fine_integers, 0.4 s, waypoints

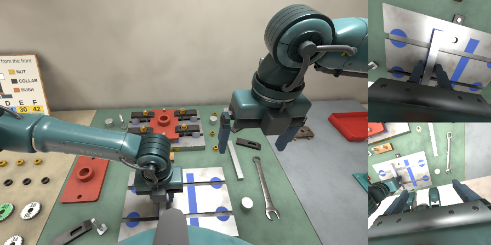R 337 -153 1121, 0 0 -100, 0 -100 0, 110. L 333 43 910, 1 0 -100, 1 -100 0, 34. Base. Camera 112 -5 1406, 72 -4 -69, -5 -100 0
33651,-15346,112099,-31413,-11,23,11000,33267,4272,90955,31414,198,82,3352,0,0,0

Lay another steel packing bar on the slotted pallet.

38990,-17402,103752,-31412,-61,-28,11000,34854,8029,94878,31374,1356,119,6602,1,0,0
